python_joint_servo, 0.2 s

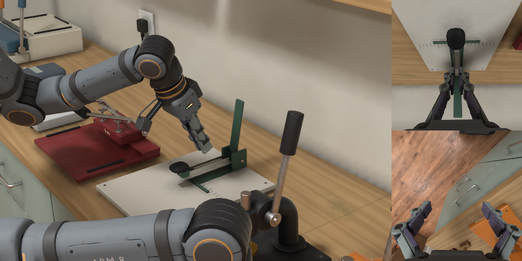R joints 50 0 52 0 -102 0, 641 -216 64, 0 0 -100, 0 100 0, 106. L joints 8 34 111 16 -100 51, 506 401 98, 31 30 -90, -71 70 -1, 8. Torso joints 755. Camera 740 -789 685, -18 89 -42, 98 19 -3
right.servo_j([0.869, 0.001, 0.907, 0.000, -1.774, 0.000])
right.gripper.move(0.106)
left.servo_j([0.145, 0.587, 1.946, 0.273, -1.753, 0.897])
left.gripper.move(0.008)
torso.move(0.755)

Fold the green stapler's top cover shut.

right.servo_j([0.870, 0.000, 0.904, 0.000, -1.773, 0.000])
left.servo_j([0.297, 0.646, 1.890, 0.334, -1.828, 0.852])
left.gripper.move(0.009)
